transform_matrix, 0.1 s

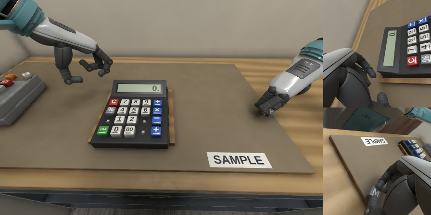R 529 -214 877, 0 0 -100, -56 83 0, 8, tips 17 29 107, 18 60 108, 6 44 74. L 493 245 941, -4 4 -100, -76 65 6, 22, tips 17 -21 106, 17 -72 108, 7 -44 74. Base. Head 11 47. Camera 257 16 1131, 67 13 -73, 19 -98 0
right matrix: -0.827 -0.563 0.000 0.529 -0.563 0.827 0.000 -0.214 0.000 0.001 -1.000 0.877; gripper: 0.008; thumb: 0.017 0.029 0.107; index: 0.018 0.060 0.108; middle: 0.006 0.044 0.074
left matrix: -0.649 -0.760 -0.045 0.493 -0.761 0.648 0.036 0.245 0.002 0.057 -0.998 0.941; gripper: 0.022; thumb: 0.017 -0.021 0.106; index: 0.017 -0.072 0.108; middle: 0.007 -0.044 0.074
base: 0.000 0.000 0.000
head: 0.194 0.818

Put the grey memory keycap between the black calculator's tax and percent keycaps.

right matrix: -0.827 -0.563 -0.001 0.529 -0.563 0.827 0.000 -0.214 0.001 0.000 -1.000 0.876; gripper: 0.004; thumb: 0.017 0.031 0.105; index: 0.019 0.057 0.105; middle: 0.006 0.044 0.071
left matrix: -0.382 -0.923 -0.046 0.504 -0.924 0.381 0.023 0.303 -0.004 0.051 -0.999 0.941; thumb: 0.016 -0.022 0.107; index: 0.016 -0.073 0.108; middle: 0.007 -0.044 0.073
